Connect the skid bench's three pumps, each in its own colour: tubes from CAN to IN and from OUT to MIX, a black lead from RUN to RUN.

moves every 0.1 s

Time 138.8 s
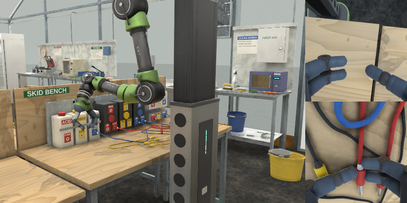C509 R566635760517596520523476594007t500494626i512516629m488519629e551535690 L422585582519597483434500425027t500523630i512478631m488479631e496538561

hold
R500501498t500508495i500490496m500491496
Rt500506497i500492497m500493497
R500498498t500504499i500494498m500495498
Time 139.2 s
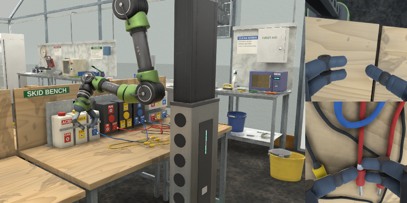C509 R566635760517596521523476594006t500494626i512516629m488519629e551536690 L422584582519597483434500425027t500523630i512478631m488479631e496538561

R500490498501500499500t500501500i500496499m500497499
R498477495503500499500t500499501i500497499m500499500
R494457489505500499500t500500501i500497499
R489445478506499499500
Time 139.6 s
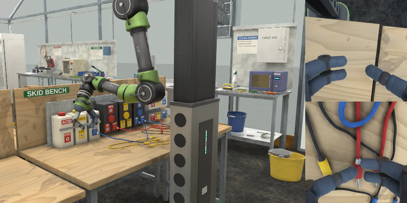C509 R565629758518596523523473594006t500493627i512514629m488518629e550538682 L422584583519597482434500425027t500523630i512478631m488479631e496538561

R481445465506499499500t500501500i500498500m500499500
R474453455505500500500t500499502i500500501m500500501
R477469462t500503502i500497501m500496501
R487485478t500502502i500496501
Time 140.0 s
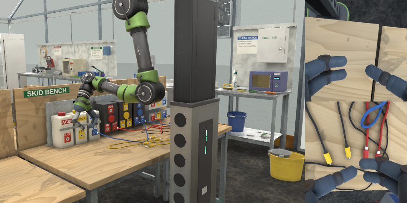C509 R557612746519594529522467592005t500493629i512513630m488517630e547541660 L422584582519597483434500425027t500523630i512478631m488479631e496538561

R496496493501500500500m500496501
Ri500495500m500495500
Ri500495500m500495500
Ri500495500m500495500
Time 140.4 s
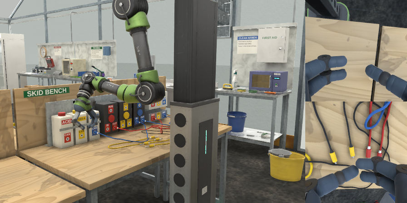C509 R556611744519594530522466591000t500495630i512507630m488512631e547542658 L422584583519597483434500425027t500523630i512478631m488479631e496538561

Rm500495500
R501499500t500494500i500504500m500501500
R506502508498501500500t500485500i500513500m500510500
R512505518496503500500t500483500i500516500m500513500
